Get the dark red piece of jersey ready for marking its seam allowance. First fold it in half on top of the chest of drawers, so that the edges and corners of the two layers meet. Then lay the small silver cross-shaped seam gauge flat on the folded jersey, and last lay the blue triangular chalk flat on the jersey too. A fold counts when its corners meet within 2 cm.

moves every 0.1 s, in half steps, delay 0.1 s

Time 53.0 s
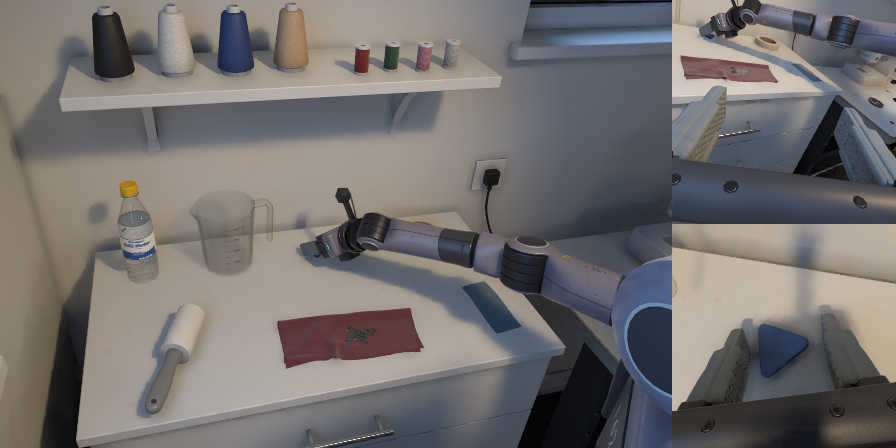C534 R498691509447560560575500566062e590648442 L515655344530507595595487471094e539694250

hold
hold
R500504500500500500477
hold
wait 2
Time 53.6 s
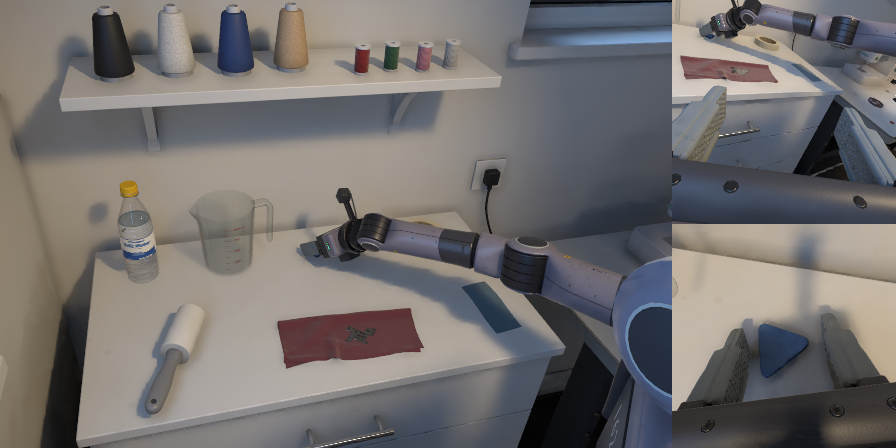C534 R498691509447560560575500566062e590648442 L516655343530507595595487471094e539694250

hold
R501504502500502498494
R501492502
R502472500
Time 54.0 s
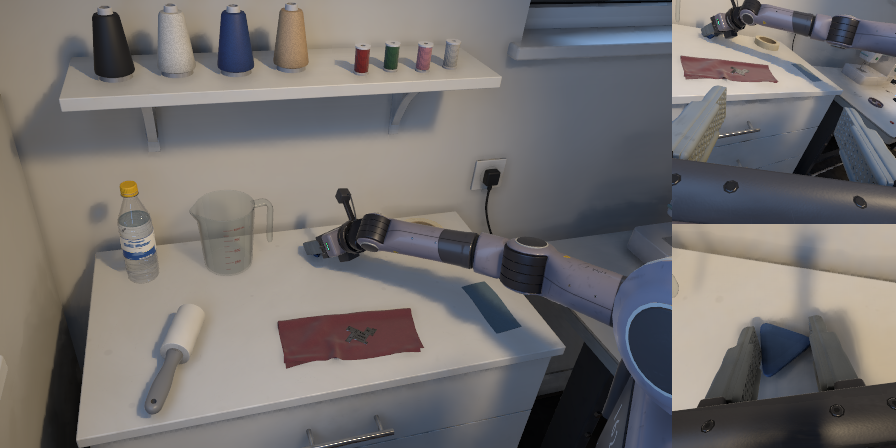C534 R498691509447560560575500566043e590648442 L516655343530507595595487471094e539694250

R507452487
R523448467
R539464444e578490542
R550484424e583496538
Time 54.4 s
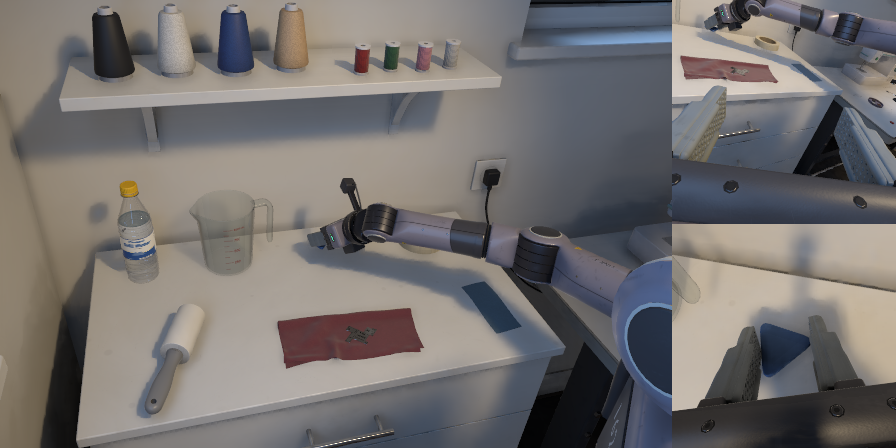C534 R501682504448560561575499566043e596646447 L515655344530507595595487471094e539694250

R557498413e577498530
R560502408
R560504408
R560502408
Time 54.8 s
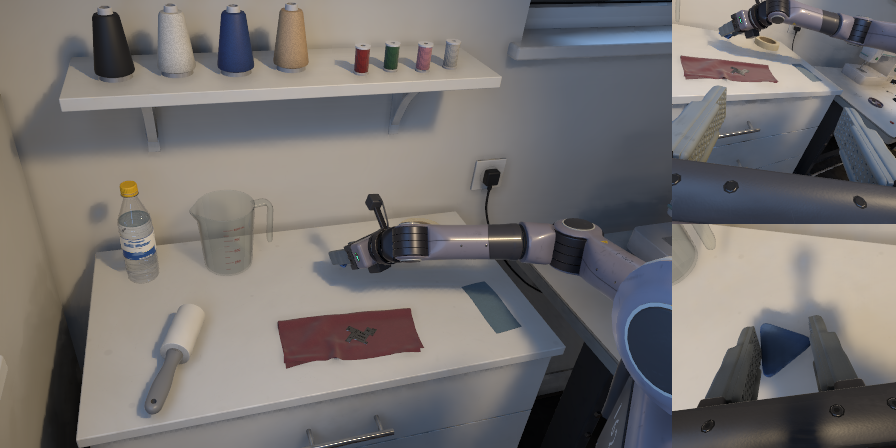C534 R514681485448560560575500566043e613645454 L515655344531507595595487471094e539694250

R561502406
R561500406
R561500406
R560502408
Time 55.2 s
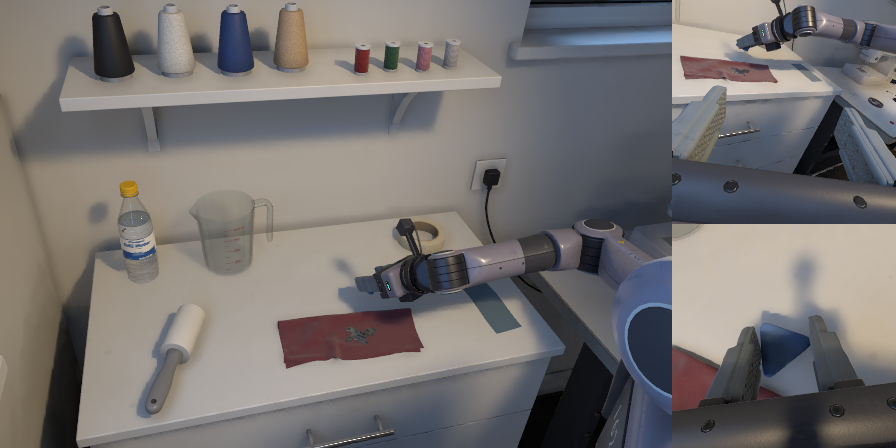C534 R527681465447560560575500566043e623646455 L515655344531507595595487471094e539694250

R555506415e516500502
R544512431500500500500
R531520452
R517532473
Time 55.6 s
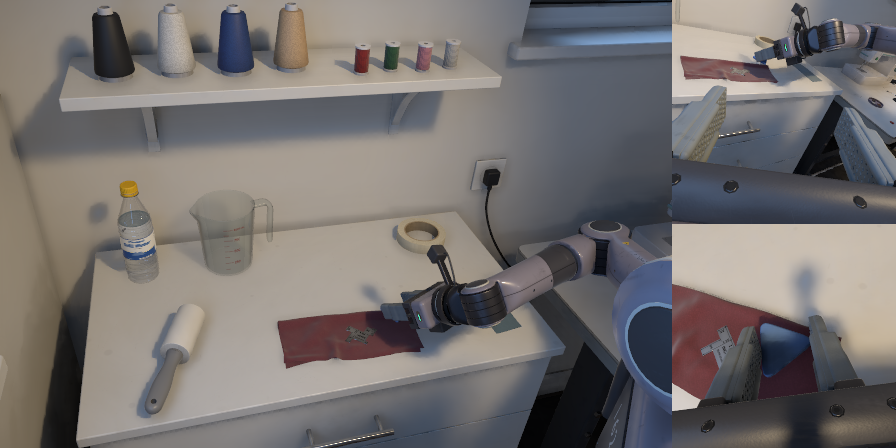C534 R538683449447560560575500566043e627647455 L515655344530507595595487471094e539694250

R505536487
R501536496
R500528500e500502500
Re500494502
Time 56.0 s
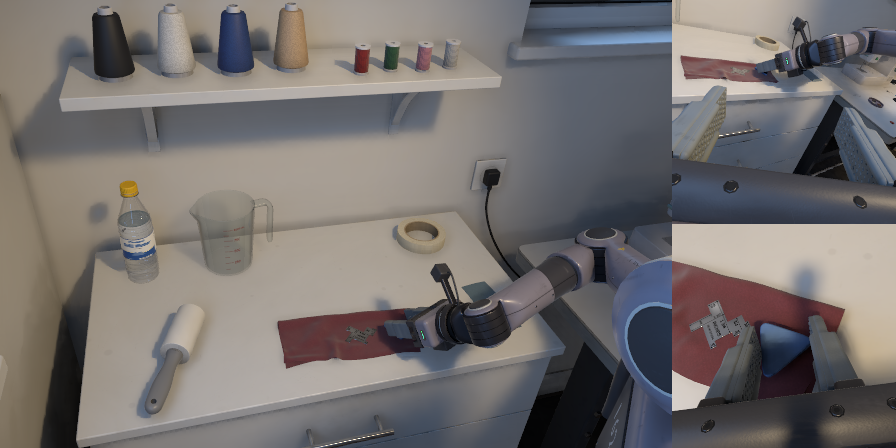C534 R539690447448560560575500566043e627650455 L515655344530507595595487471094e539694250

R500502500
hold
hold
R500500500500500500511
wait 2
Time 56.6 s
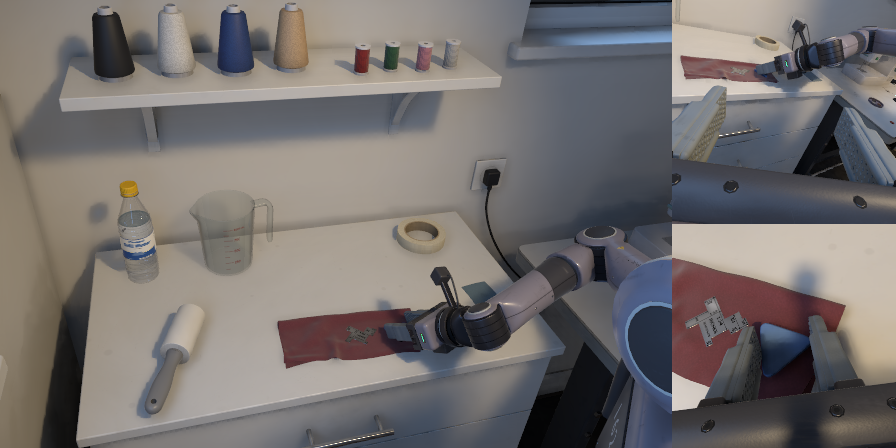C534 R539691447447560560575500566043e627649455 L515655344530507595595487471094e539694250

hold
R500492500497500497500
R502476499490500491500
R508458494485500488526
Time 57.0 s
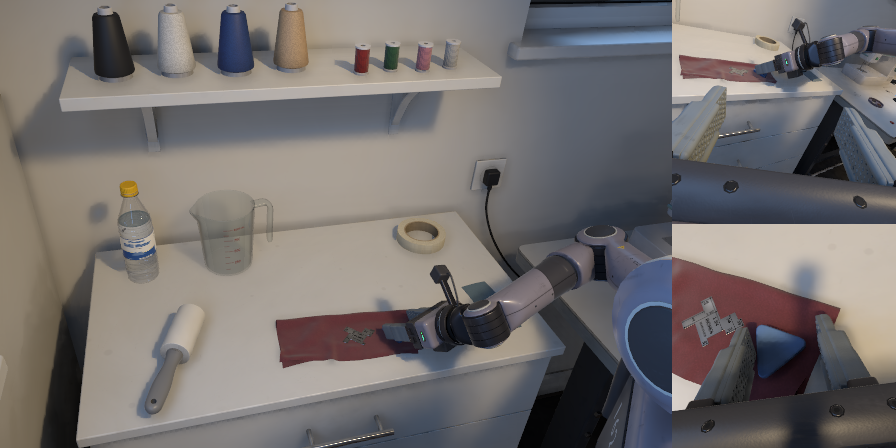C534 R539690447448562559575500566054e627649455 L515655344530507595595487471094e539694250

R518446486480500482500
R533440477474500479500
R542440472473500477500
R550442467473500477500
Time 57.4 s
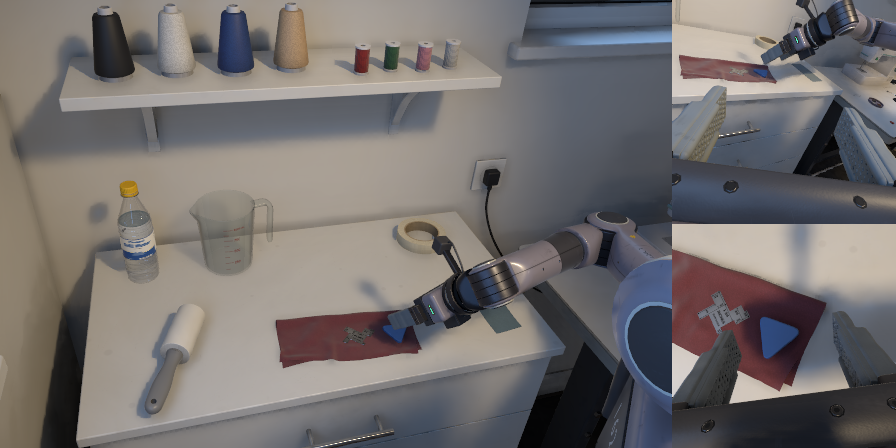C534 R545678443458577548575500566080e628643456 L515655344530507595595487471094e539694250

R550442465473500477500
R547448469475500477500
R537456474480500481500
R525470484487500486500
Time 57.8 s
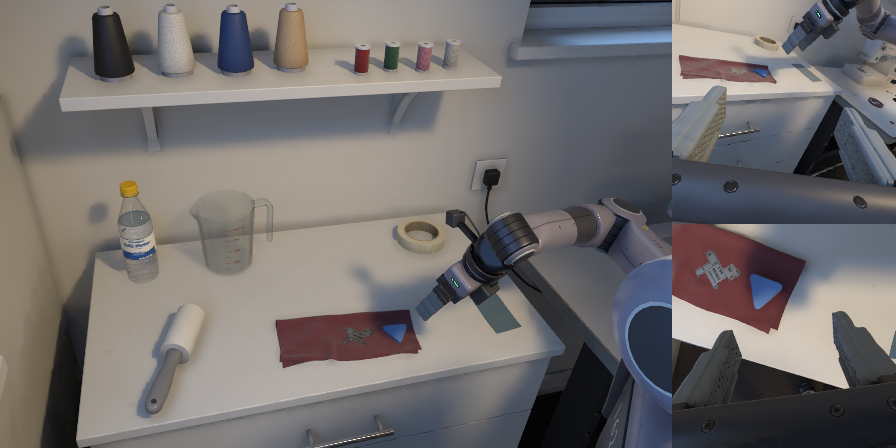C534 R555666436471590532575500566080e629636457 L515655344530507595595487471094e539694250

R512486493493500494500
hold
hold
hold
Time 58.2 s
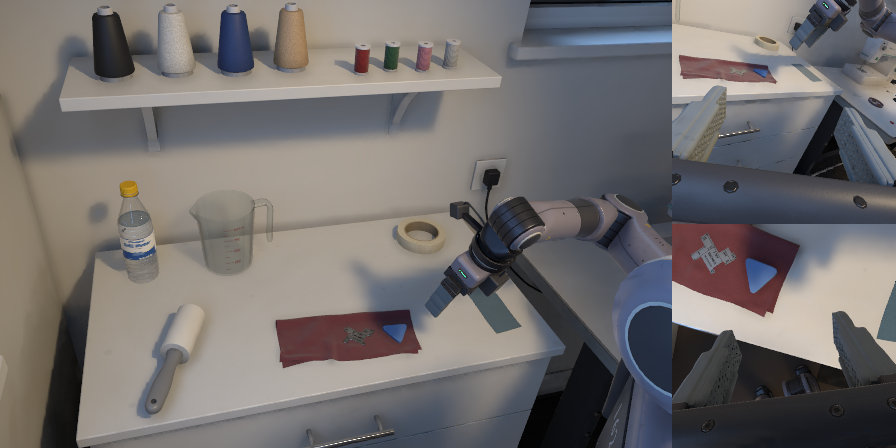C534 R557663435475593528575500566080e629634457 L515655344530507595595487471094e539694250

hold
hold
hold
hold
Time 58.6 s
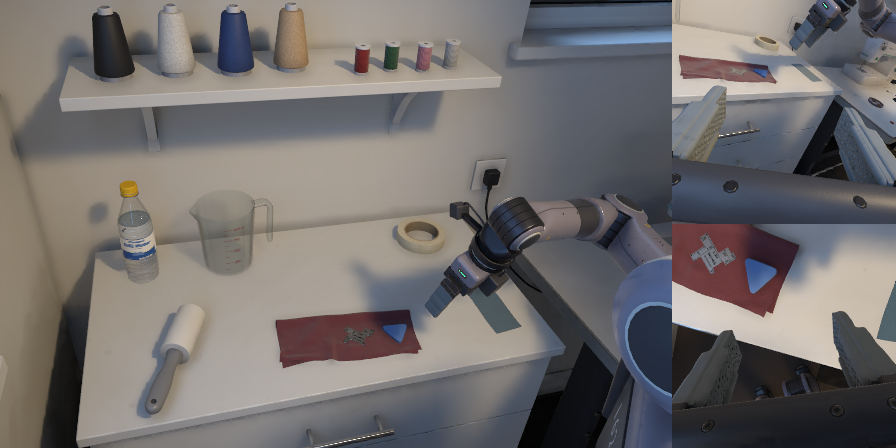C534 R557663435475593528575500566080e629634457 L515655344530507595595487471094e539694250

hold
hold
hold
hold
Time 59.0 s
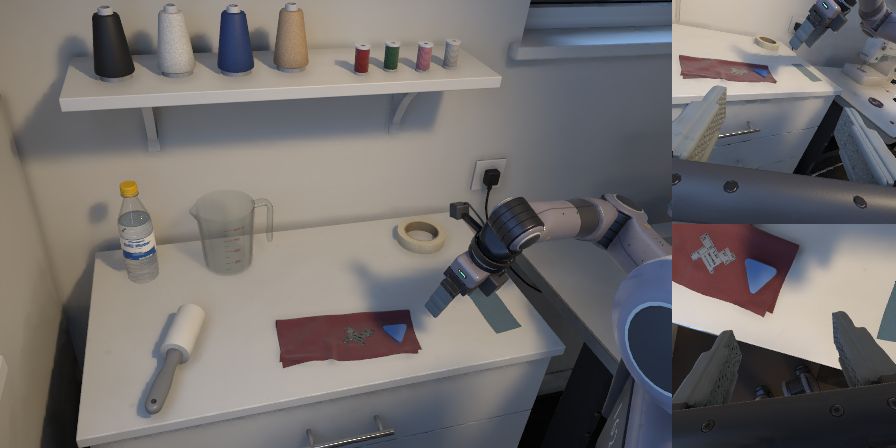C534 R557663435475593528575500566080e629634457 L515655344530507595595487471094e539694250

done
